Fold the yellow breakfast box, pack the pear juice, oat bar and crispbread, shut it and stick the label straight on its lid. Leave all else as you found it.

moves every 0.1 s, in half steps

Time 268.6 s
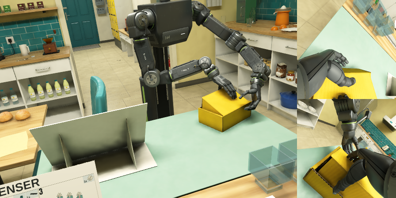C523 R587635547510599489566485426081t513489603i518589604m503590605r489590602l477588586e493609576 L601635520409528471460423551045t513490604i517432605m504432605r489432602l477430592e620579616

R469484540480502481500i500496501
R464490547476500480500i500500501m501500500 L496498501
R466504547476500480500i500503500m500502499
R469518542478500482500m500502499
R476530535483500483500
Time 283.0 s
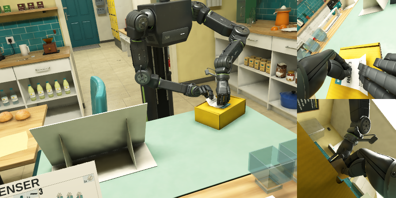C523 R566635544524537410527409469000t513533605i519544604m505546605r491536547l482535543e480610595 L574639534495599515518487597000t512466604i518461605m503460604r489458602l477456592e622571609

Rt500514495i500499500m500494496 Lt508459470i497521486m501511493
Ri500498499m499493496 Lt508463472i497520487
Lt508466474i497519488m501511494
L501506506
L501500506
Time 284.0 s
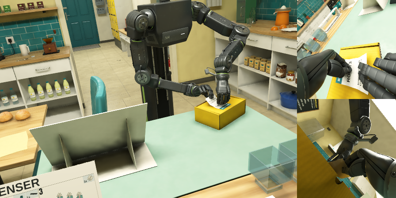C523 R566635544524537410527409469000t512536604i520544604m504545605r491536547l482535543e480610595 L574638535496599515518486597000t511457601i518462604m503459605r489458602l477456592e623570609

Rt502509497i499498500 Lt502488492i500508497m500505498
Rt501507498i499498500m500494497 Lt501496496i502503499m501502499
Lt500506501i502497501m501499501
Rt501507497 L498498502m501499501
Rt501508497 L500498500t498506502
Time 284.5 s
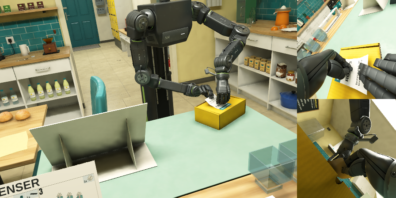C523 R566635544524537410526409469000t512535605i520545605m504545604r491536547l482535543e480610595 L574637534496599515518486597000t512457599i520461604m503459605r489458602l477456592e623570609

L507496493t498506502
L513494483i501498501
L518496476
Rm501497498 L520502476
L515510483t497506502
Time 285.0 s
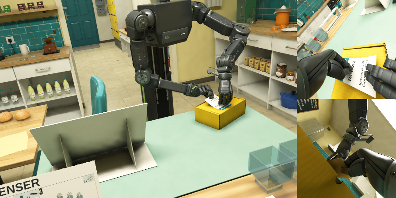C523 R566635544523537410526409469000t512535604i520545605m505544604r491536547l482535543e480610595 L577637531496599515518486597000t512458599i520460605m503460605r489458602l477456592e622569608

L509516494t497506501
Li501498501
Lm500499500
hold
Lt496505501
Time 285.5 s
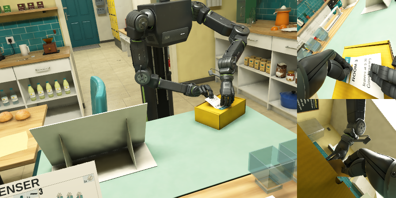C523 R566635544524537410526409469000t513535604i520545605m506544604r491536547l482535543e480610595 L578639530496599515518486597000t512459599i520461605m503460604r489458602l477456592e622570608

Li502497501
Lt496506501
Rt500511496i499495498m499496498r500500501l500500501
Rt502521491i498490496m499491496r500499501 L501504506i502496501
Rt502520491i498491496 L503504508m500499501
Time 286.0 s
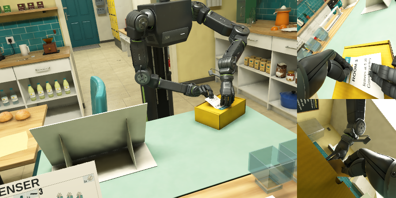C523 R566635544523537410526409469000t513536604i519545605m506544604r491536548l482535543e480610595 L578639530496599514518486597000t512460598i521461605m503461604r489459602l477456592e622570608

R498498500t501507498i499497499m500497499r500500499
R498496502t500499500i500501500m500501500l500500499
R498494502t500498500i500502500m499502500
R498492502t500497500i500503500m500503500 Lt495505501
R498492502t499497500i500504500m500503500 L501504504
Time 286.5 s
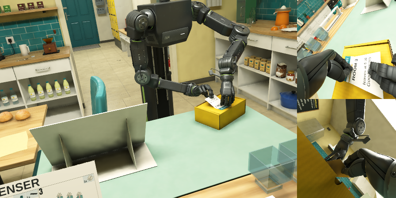C523 R566634544523537410526409469000t513534605i519546605m506546604r491536547l481535543e479610595 L578639531496599514518486597000t512460598i521461605m503461604r489459602l477456592e622570608

R498492502t499493499i500506500m500506500r500500501l501500501 Lr500499500
R498492502t499487499i500510500m500511501l500500501
R496492503t499481498i500514500m499516501r500498505l501499504
R496492503t498480498i501513500m499515501r500499503l500499503
R497492505t498484497m499508500r500498504l501499505 Lm500498501
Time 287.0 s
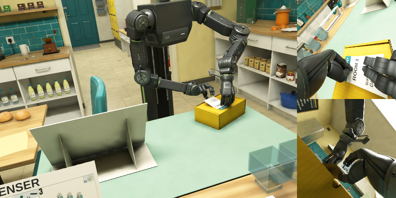C523 R566633544524537410526409469036t515514604i519561605m506563605r491534551l482534546e479610595 L578639531496599515518486597000t512460598i521461604m503462604r489459602l477456592e622570608

R497492505t497489498r500498503 Li502495502
R497492505r500499503l501499503
R496492503t496498500i500501500l500500501
R495494505t496501500l500500501
R488496512t496503500r500501501
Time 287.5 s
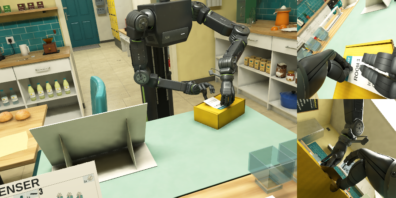C523 R566631545523537410526409469048t512505603i520565605m505565605r492533554l482533550e478610596 L578639531496599515518486597000t512460597i521461605m503461604r489458602l477456592e622570608

R483498519t500507501
R478498526t502506502
R471496532t502505501r500500501e472492523
R448486538t501503501
R422472539
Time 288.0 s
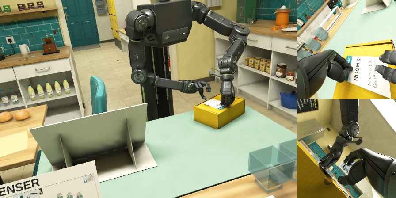C523 R561631550524537410527409469041t512512604i520566605m505565605r492534555l482533550e473609599 L578639531496599515518486597000t512460597i521461605m503461604r489458602l477456592e622570608

R405460525
R397450502
R397446472
R404444450
R431456456
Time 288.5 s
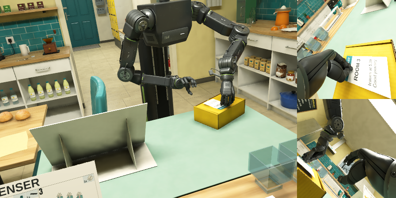C523 R542622549524538411527409469040t512513605i520566605m505565605r492534556l482533550e453603600 L578639531496599515518486597000t512460597i521461605m503461604r489458602l477456592e622570608

R460474473
hold
hold
hold
hold
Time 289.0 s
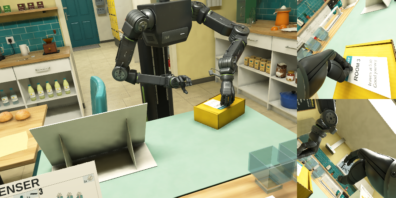C523 R537619546524537410526409469040t512513605i520566605m505565605r492534556l482533550e448602598 L578639531496599515518486597000t512460597i521461604m503461604r489458602l477456592e622570608

L494494501500502500500
L486484502
L474478513
L462480527500502500500
L458492540i499500500e504504509
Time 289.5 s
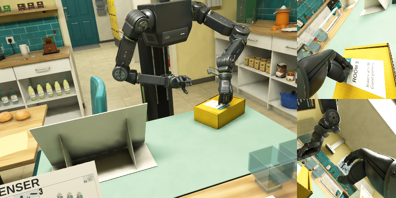C523 R537619546523537410526409469040t512513605i520566605m505565605r492534556l482533550e448602598 L576636532496599515519486597000t512461598i523457606m503461604r489458602l477456592e623569608

L461506544i498501500
L474520535i498502500
L484526525t495504502i498502499
L493522516i498502499
L497510507
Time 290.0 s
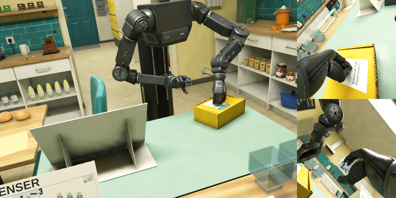C523 R537619546524537410526409469040t512513605i520566605m505565605r492534556l482533550e448602598 L571639538496599515520487597000t512461598i520458605m503461604r489458602l477456592e623572611

L499498504
L495486505
L487480517
L475480529i500502500
L470492538
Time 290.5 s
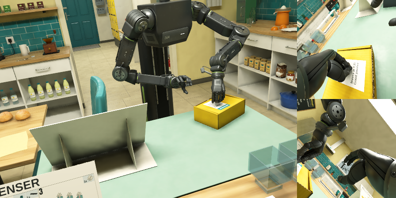C523 R537619546524537410526409469040t512513605i520566605m505565605r492534556l482533550e448602598 L569637540496599515520486597000t512461598i520457606m503461604r489458602l477456592e623571612

L468506538t494512502i500499500m500497501
L477518531i499500500
L486526523
L494522513t495509502
Lt500504502
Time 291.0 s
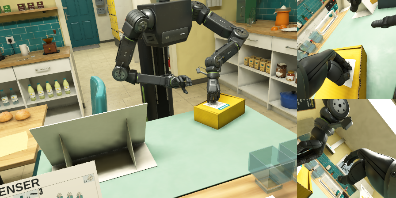C523 R537619546524537410526409469040t512513605i520566605m505565605r492534556l482533550e448602598 L565639545496599514519487597001t507472600i519458606m503459605r489458602l477456592e623574614

Lt502506502i499500500
Lt504487496i499509496m500504498
Lt506470487i498518491m501508496
Lt508461477i497522487m501511494
R498498502 L499500504t506472483i498514491m500508495
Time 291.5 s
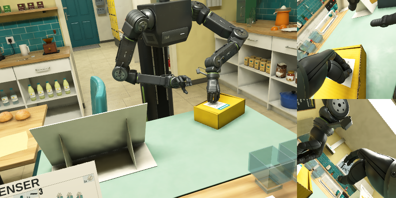C523 R537619546524537410526409469040t512513605i520566605m505565605r492534556l482533550e448602598 L565640545496599514520487597000t510465599i517466602m505461603r490459601l477456592e623575614

R496492503 L503482504t505480489i500508495m499506497e509484496
R493486505e492494510 L507456503t504486492i501505497m499505498
R493480507e490492512 L519428507t503495497i502496502m499497500r500493501l498494501
R492478510 L531408513t502513503i502479506m501483503r498483502l498487502
R492478512 L543408523t502526504i502469505m500474502r499477501l499479501
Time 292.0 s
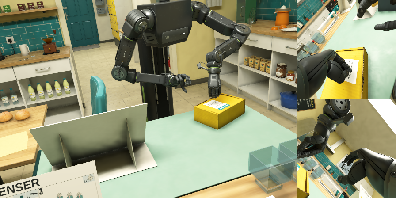C523 R537616546524537410526409469040t512513605i520566605m505565605r492534556l482533550e447601599 L567631546496599514519487597000t509464598i517461604m502455605r489451603l476450593e626569615

R492478510 L554414531t501528504i504471503m500478501r501481499
R494478509 L564422539t501518501i501482499m501487499l501491499
R494478509 L574430550t501507501i500492499r501495499l501493498
R492478510 L582440562
R492478510 L590450571t501500501
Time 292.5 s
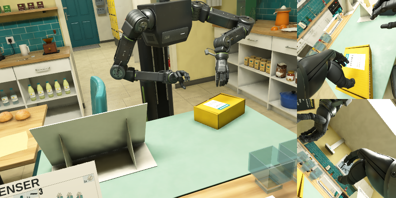C523 R535613548524537410527409469040t512513605i520566605m505565605r492534556l482533550e445599600 L578617553496599514519487597046t511491603i519432606m503432606r490432602l476432592e636559626

R492478510 L597462578
R494480509 L595474578t501499500i499500499
R495486507 L570484559i499501499
L539492536t501499501
R496496501
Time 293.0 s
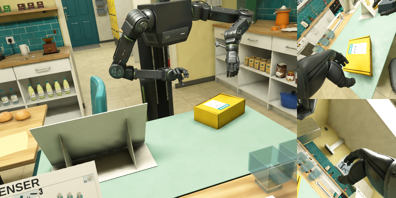C523 R534609550524537410527409469040t512513605i520566605m505565605r492534556l482533550e443598601 L596611567496599514520487597045t512490604i518432605m503432605r489432602l477430591e641551646

hold
hold
hold
hold
hold
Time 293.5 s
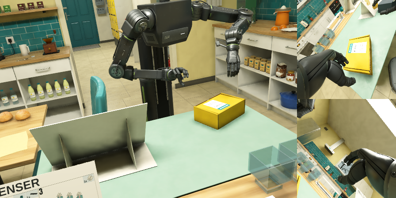C523 R534609549523537410526409469040t512513605i520566605m505565605r492534556l482533550e443598601 L596611567496599515520486597044t513489604i518433605m503432605r489432602l477430591e641551647

hold
hold
hold
hold
hold
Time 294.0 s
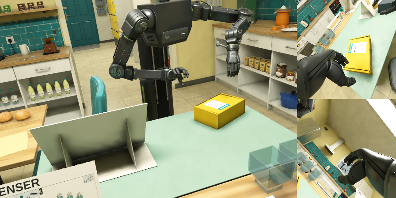C523 R534609549523537410526409469040t512513605i520566605m505565605r492534556l482533550e443598601 L596611567496599515520486597044t513489604i518433605m503432605r489432602l477430591e641551646

done
